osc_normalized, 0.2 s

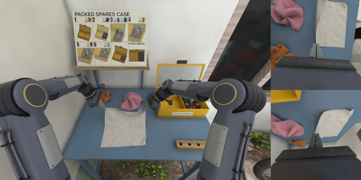R 525 -55 121, 0 58 -81, -100 0 0, 2. L 526 201 136, 0 -39 -92, -100 0 0, 1. Base. Head 0 41. Camera 58 0 697, 75 0 -66, 0 -100 0

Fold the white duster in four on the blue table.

[-0.044, 0.001, -0.005, 0.000, -0.012, 0.001, 1.00, -0.050, 0.001, -0.006, -0.001, -0.025, 0.000, 1.00, 0.000, 0.000, 0.000, 0.000, 0.000]
